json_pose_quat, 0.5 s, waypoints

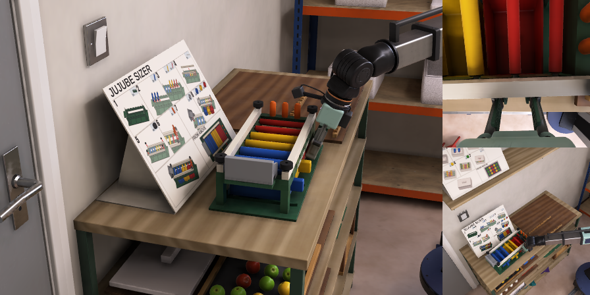R 674 -366 886, 10 -34 -94, -96 -28 0, 27. Base. Camera 1990 220 1526, -77 -50 -41, -54 84 -1
{"arm": {"position": [0.674, -0.366, 0.886], "rotation": [0.108, 0.788, -0.589, 0.143], "gripper": 0.027}, "base": [0.000, 0.000, 0.000]}

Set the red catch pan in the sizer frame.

{"arm": {"position": [0.665, -0.337, 0.922], "gripper": 0.067}}
